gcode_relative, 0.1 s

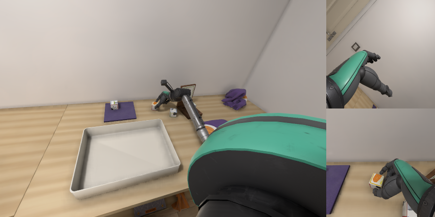R 555 -559 842, 44 36 -82, 64 -77 1, 31, tips 15 15 125, 15 79 126, 7 43 74, -10 41 66, -22 39 60. L 555 212 1337, 27 -96 3, -94 -28 -19, 96, tips 15 12 123, 21 -106 124, 4 -106 125, -13 -107 122, -28 -104 102. Base. Head -48 31. Camera 127 -67 1287, 49 -64 -59, -74 -66 11

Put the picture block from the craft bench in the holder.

T1 G91 G1 X-0.1 Y0.6 Z-3.2 A0.0 B0.0 C0.0 S24.2
T1 M100 (thumb) 0.0 -5.6 0.0
T1 M100 (index) 0.0 5.5 0.0
